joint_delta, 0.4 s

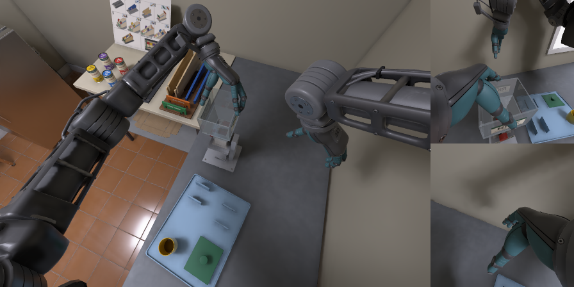R joints 134 12 -136 100 116 -82 162, 511 -133 372, 15 12 -98, -11 -99 -13, 96, tips 15 -12 123, 21 106 124, 4 106 125, -13 107 122. L joints 68 25 -47 60 109 -107 -40, 541 138 369, -53 -7 -84, -2 100 -7, 96, tips 15 11 123, 21 -104 125, 4 -101 126, -13 -101 121. Torso joints 500. Base. Head 22 63. Camera 218 24 803, 42 17 -89, 38 -93 0

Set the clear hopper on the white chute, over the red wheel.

L519470483446486485498488t500468504i499518504m501510500r501506501 B500500500 E499500
